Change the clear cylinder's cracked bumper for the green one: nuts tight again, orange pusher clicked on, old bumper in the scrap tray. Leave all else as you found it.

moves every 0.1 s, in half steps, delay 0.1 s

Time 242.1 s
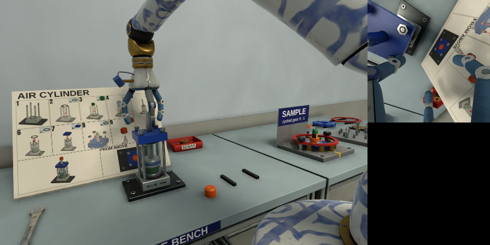C511 R472527405500600500459500591094t500446646i549528647m452528647e520451340

R520498492t500497500
R516500487
R508500481t500495500
R500498478t500495500
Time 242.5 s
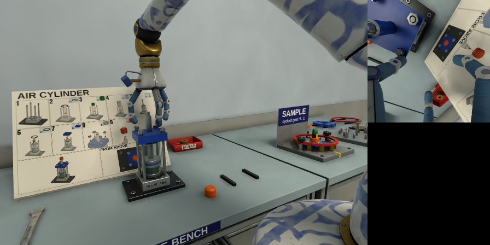C511 R477527404500600500458500591093t500447646i549528647m452528647e523448339

R492500477t500494500
R485500482t500494500
R479500488t500497500
R479500495
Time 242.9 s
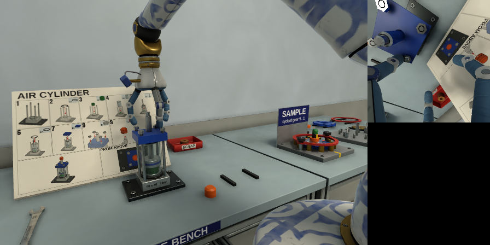C511 R475527400500600500458500591098t500440646i549528647m452528647e523446336

R482500505t500502500
R485500511t500503500
R489500516
R492500521t500506501
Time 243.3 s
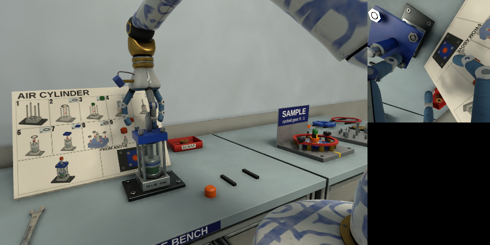C511 R472527400500600500458500591099t500439646i549528647m452528647e521448337

R504500525t500507501
R516500523t500506501
R524500514t500503500
R528500505
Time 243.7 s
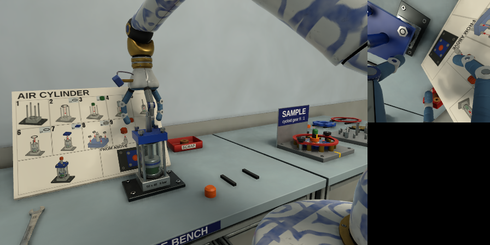C511 R471527404500600500459500591094t500446647i549528647m452528647e520451340

R521500490t500499500
R516500484t500497500
R508500481
R500498478t500493500
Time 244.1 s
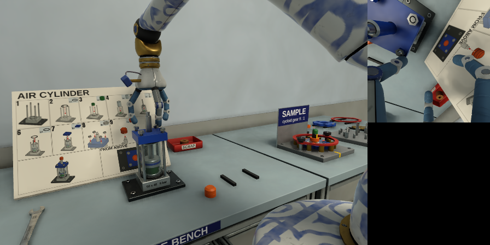C511 R477527404500600500458500591092t500449647i549528647m452528647e523448339

R492500477t500492499
R487500481t500492499
R479500488t500495499
R478500497
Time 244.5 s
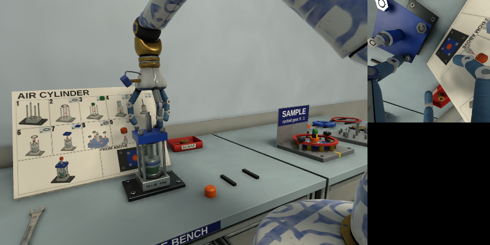C511 R476527400500600500458500591097t500441646i549528647m452528647e523446336

R482500505t500501500
R486500510t500502501
R489500516t500504501
R492500521t500506501
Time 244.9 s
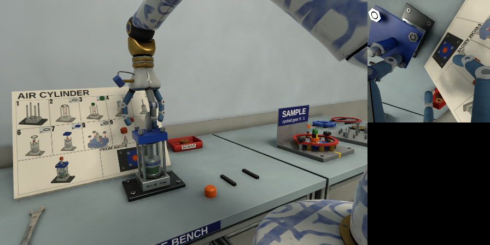C511 R472527400500600500458500591099t500438646i548528647m452528647e521448337

R503502524t500507501
R514500522t500506500
R526502516t500505500
R531502505t500502500
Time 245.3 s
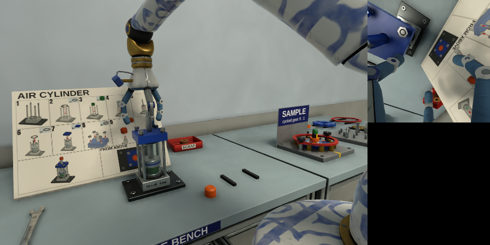C511 R471527404500600499459500591095t500445647i549528647m452528647e520451340

R523498492t500499500
R515498486
R508500481t500495500
R500500478t500494500
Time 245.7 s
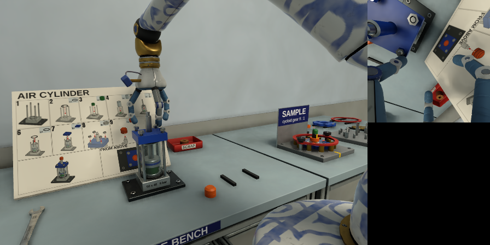C511 R477527404500600500458500591093t500448647i549528647m452528647e523448339

R493500475
R488500475t500494500
R490500483t500497500
R496500495
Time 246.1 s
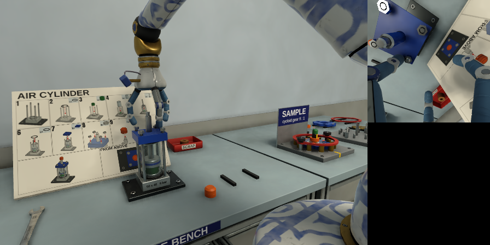C511 R476527399500600500458500591097t500442647i549528647m452528647e524445336

Rt500501500
Rt500502500
R500498500
R502492501
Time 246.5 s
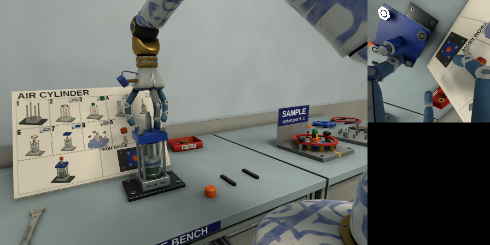C511 R475527399500600500458500591096t500443647i549528647m452528647e524446336

R503484500t500501500
R506482487
R511486474
R518490461
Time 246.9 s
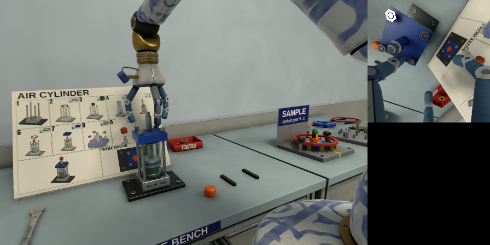C511 R476525397500600500458500591096t500444647i549528647m452528647e525444335

R516496450
R483498437
R447500433
R447506451
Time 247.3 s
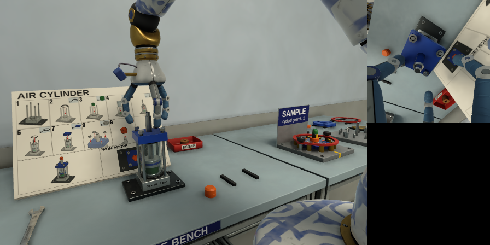C511 R475524386499600500458499591096t500444647i548528647m452528647e528439328

R467512474
R485514494
R491516506
R488512506e483512503
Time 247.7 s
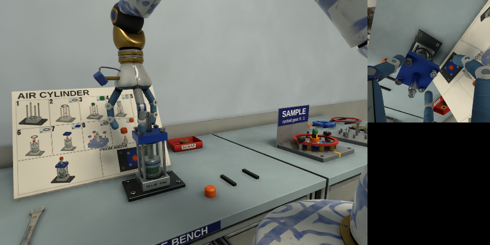C511 R469526381500600500458500591096t500444647i548528647m452528647e525440326

R485506504
R484502506
R485500511t500504500
R487500518t500505500
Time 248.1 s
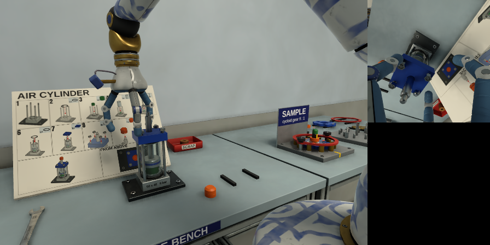C511 R466527382500600500458500591098t500440647i548528647m452528647e522443327

R491498523t500506500
R504500525t500506500
R515500520
R524500512t500501500
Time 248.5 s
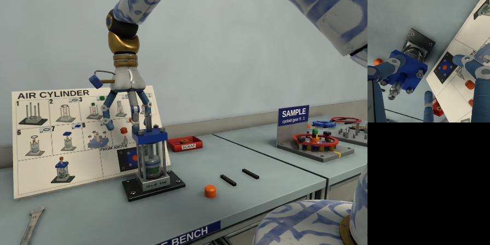C511 R465527386500600500459500591094t500446646i548528647m452528647e520445329

R522498500t500498500
R519498491
R515500486t500497500
R511500481t500494500
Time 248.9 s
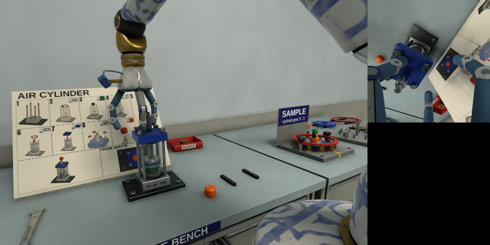C511 R469527387500600500459500591091t500450646i548528647m452528647e522443329

R504500476t500491500
R493500475t500489500
R483500479t500489500
R475498483t500490500
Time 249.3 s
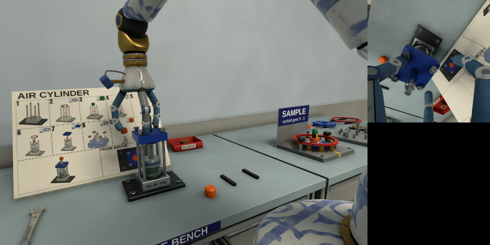C511 R470527383500600500457500591096t500444646i548528647m452528647e524441327

R476498493
R482500505t500501500
R486500510t500505500
R489500516t500505500
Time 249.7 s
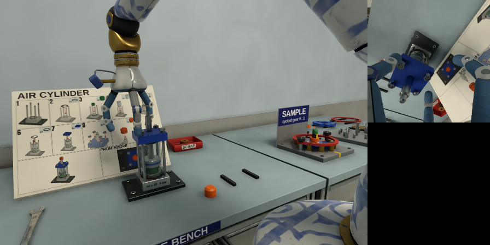C511 R465527382500600500458500591099t500439646i548528647m452528647e522443327

R494500523t500506500
R504500525t500505500
R513500519t500504500
R522500510
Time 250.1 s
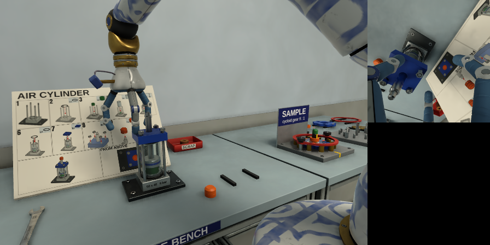C511 R464527386500600500459500591095t500445646i548528647m452528647e520445329

R526500501t500500501
R520498492t500498500
R515498486
R509500480t500494500
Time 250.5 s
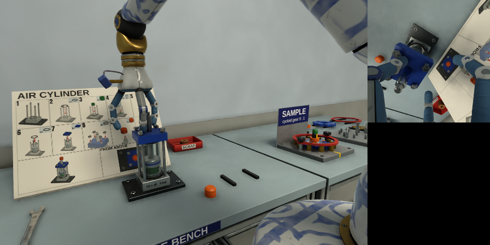C511 R469527387500600500458500591092t500450647i548528647m452528647e523443329

R504498476t500491500
R493498475t500490500
R483500479t500490500
R475500483t500491500
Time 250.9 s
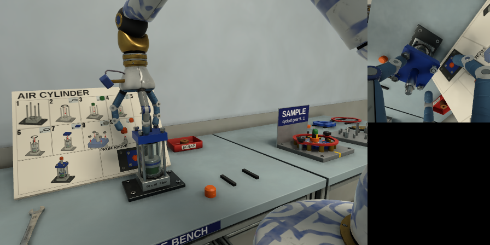C511 R470527383500600500457500591096t500444647i548528647m452528647e524441327

R477500494
R482500505
R485500511t500504500
R487500515t500505500
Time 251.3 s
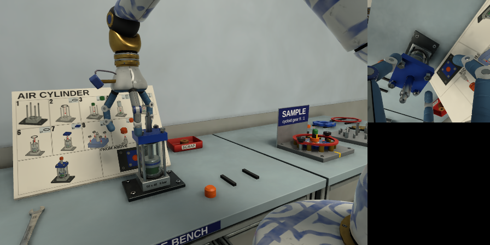C511 R465527383500600500458500591099t500438647i548528647m452528647e521443327

R492498521t500506500
R506500523t500506500
R515500520t500504500
R524500512
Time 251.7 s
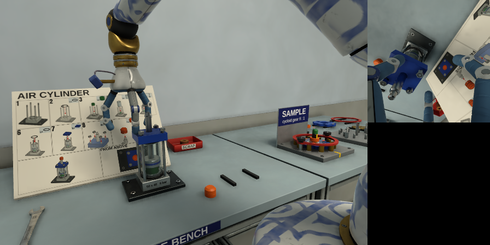C511 R464527386500600500459500591095t500445647i548528647m452528647e520445330

R525500503
R520498492t500498500
R515498486
R509500480t500494500
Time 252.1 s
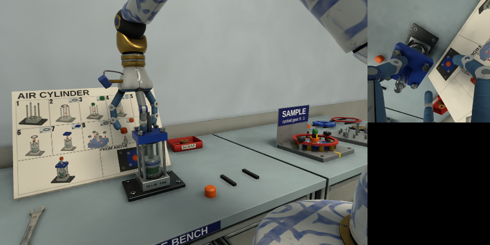C511 R469527387500600500458500591092t500450646i548528647m452528647e523443329

R503500475t500492500
R492498473t500491500
R486498471t500491500
Rt500492500
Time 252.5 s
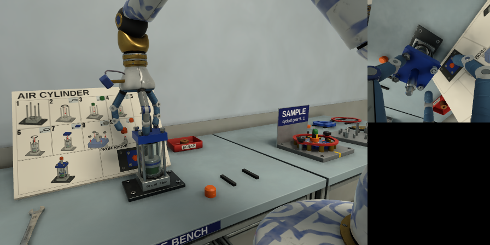C511 R470527383500600500458500591096t500443647i548528647m452528647e524441327

R493500493t500498500
Rt500502500
R500500500t500504500
Rt500504500
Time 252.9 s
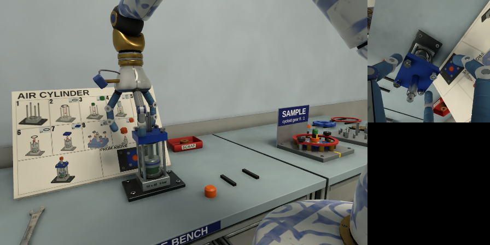C511 R468527381500600500458500591098t500441647i548528647m452528647e524441326

R493500503
R485500507
R483500510
R485500514t500502500
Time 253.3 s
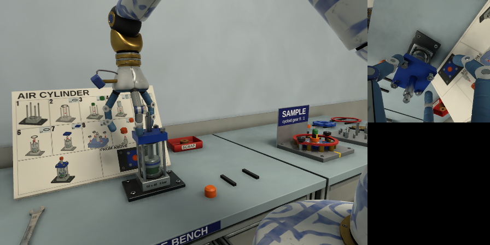C511 R467527382500600500458500591097t500442646i548528647m452528647e523442326

R489500519t500504500
R491500523t500506500
R504500525
R515500520t500505500
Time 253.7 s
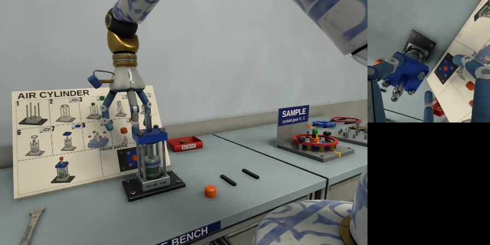C511 R464527385500600500459500591096t500444646i548528647m452528647e520445329

R524500512
R524500500t500499500
R520500492t500498500
R516500487t500496500
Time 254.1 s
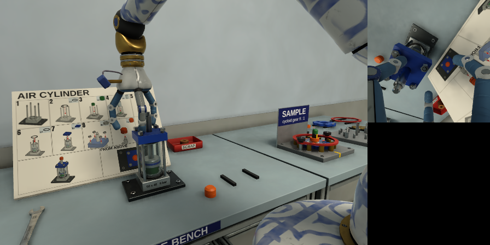C511 R468527387500600500458500591092t500449646i548528647m452528647e522444330

R511500481t500493501
R503500478t500492501
R492500477t500491500
R485500480
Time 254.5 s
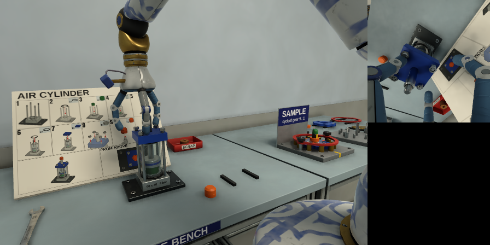C511 R471527384500600500458500591094t500446647i548528647m452528647e524441328

R478500487t500495500
R479500495t500499500
R482500505t500501500
R486498510t500504500
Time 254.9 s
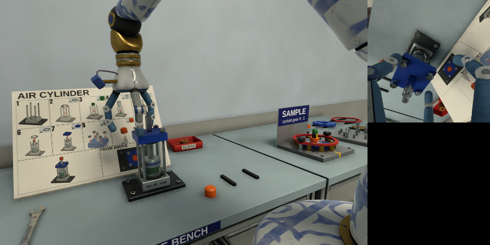C511 R466527382500600500458500591099t500439647i548528647m452528647e523442327

R489500516t500505500
R492500521t500507500
R503502524t500506500
R515500520t500505500
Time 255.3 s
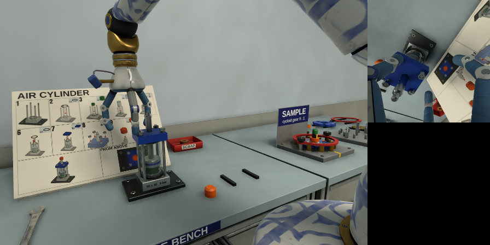C511 R464527385500600500459500591096t500443646i548528647m452528647e521444329

R525500513t500503500
R528500502
R520500492t500499500
R515500486t500497500
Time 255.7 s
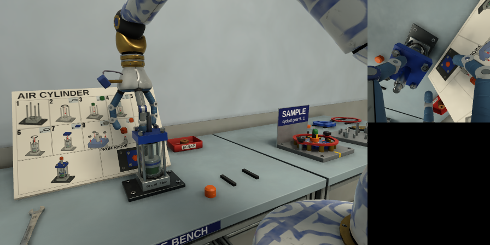C511 R469527387500600500459500591093t500448646i548528647m452528647e522444330

R508500481t500494500
R503500478t500492501
R493500478t500491501
R485500480t500490500
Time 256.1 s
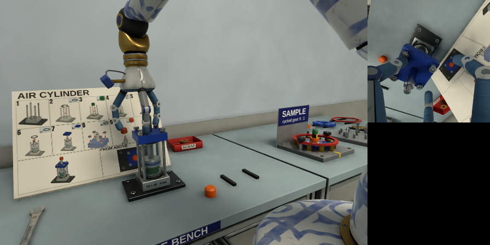C511 R471527384500600500458500591094t500446647i548528647m452528647e525441327

R477500484
R477500494
R482500505t500502500
R485500511t500504500
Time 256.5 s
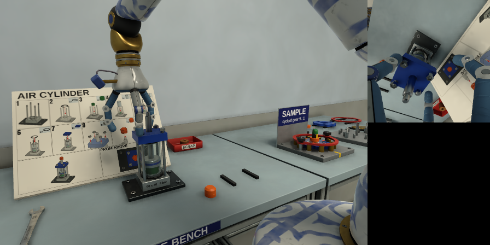C511 R466527382500600500458500591099t500439646i548528647m452528647e522442327

R489500516
R494500523t500505500
R506500523t500505500
R515500520
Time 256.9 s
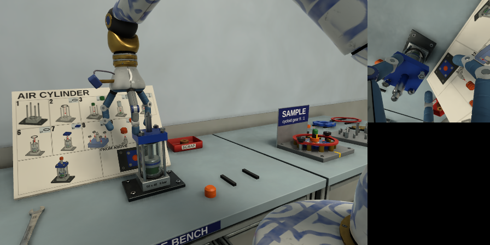C511 R464527385500600500459500591096t500443646i548528647m452528647e521444329

R524500514
R527500504
R520500489t500499500e509486484
R514500483t500498500
